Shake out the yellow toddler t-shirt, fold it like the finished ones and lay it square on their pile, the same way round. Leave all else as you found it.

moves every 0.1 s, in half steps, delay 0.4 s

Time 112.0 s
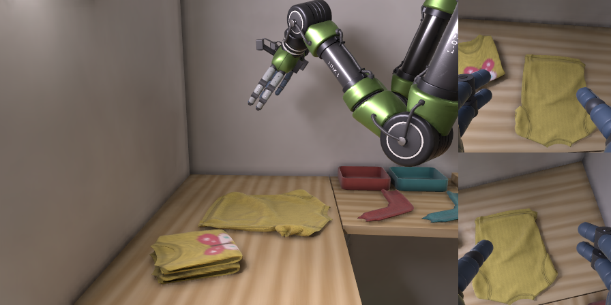C514 R535535572448584517531500595086t500448645i512552647m488551646e620545539 L521535512448584517524496597088t500553646i512448647m488448647e589545437

R539612507496500487500t500508499i500493500m500493500 L533612476496500487500t500495500i500510500m500505500
R539612507496498487500t500503500i500497500m500497500 L533612478496500487500t500495500i500505500m500505500
R539610509498498486500t500505500i500495500m500495500 L533612478494500487500i500502499
R539610507498498488500t500505500i500496500m500496500 L531610476493500489500t500489498i500506499m500509499
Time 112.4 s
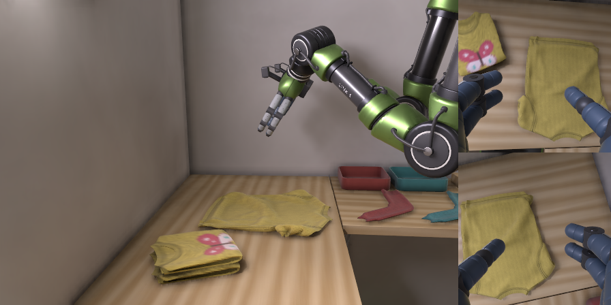C514 R540550573453587515530500595062t500460645i512539647m488539646e626547535 L525550510453587515524496597065t500540646i512459647m488459647e595547430

R539610509498498488500t500516497i500488498m500488498 L533612476493500489500t500497499i500502499m500502499
R541612508496498487500t500504500i500497500m500497500 L533612476496500487500t500501500i500501500m500501500
R541612510496498487500t500497500i500501500m500501500 L533612478496500487500
R539608509496500487500t500492502i500504501 L531610478496500487500
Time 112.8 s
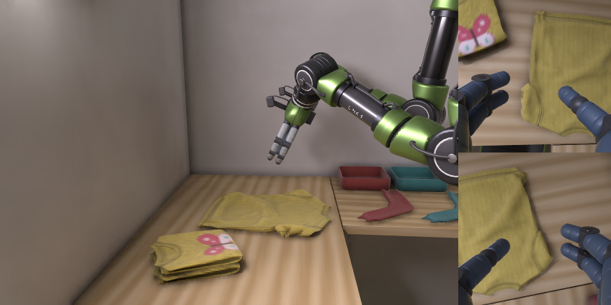C514 R546568575459590512529500596054t500465645i512536647m488535647e632548530 L530568506459591512523498597052t500534646i512466647m488464647e602548423

R533594506498500488500 L529594480495500489500
R528574504499500490500 L524576483497500492500
R518546502499500494500t500499500 L516546488
L509524493
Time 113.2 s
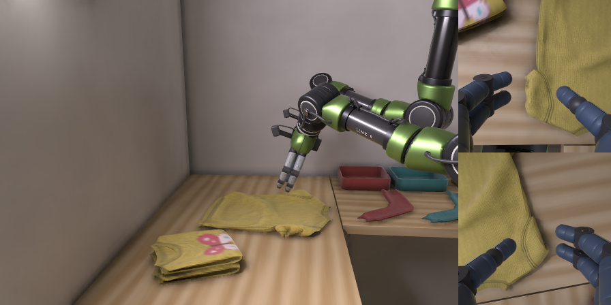C514 R552586577465593510528500596045t500470645i512531646m488531646e636548527 L535586503465593509523499597049t500533645i512468646m488467647e607549417

hold
hold
hold
hold
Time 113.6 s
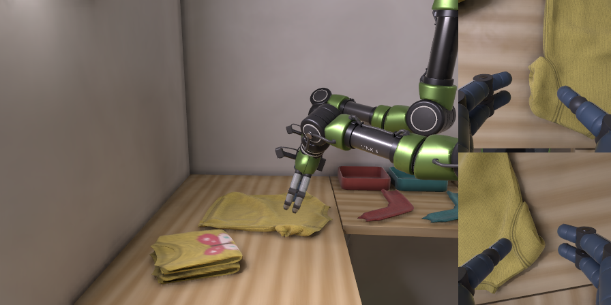C514 R556598578470595509528500596050t500466646i512533647m488533646e637549527 L539598501470595507523500597050t500534645i512467646m488467647e609549415

R504506497500498498500t500505500i500495500m500496500 L504506499499500496500t500495500i500505500m500505500
R509516495499498494500 L508514499499500494500
R513528494497498490500t500505500i500495500m500496500 L514526498498500488500t500495500m500505500
R517536492498496488500t500503499i500498500m500498500 L518536498496500483500t500496499m500503499
R517540492496496485500t500511497i500492498m500492499 L518540498494500481500t500490497i500508498m500508498
R515542492496496483500t500503500i500498500m500499500 L516542498495500479500t500497500i500502500m500503500
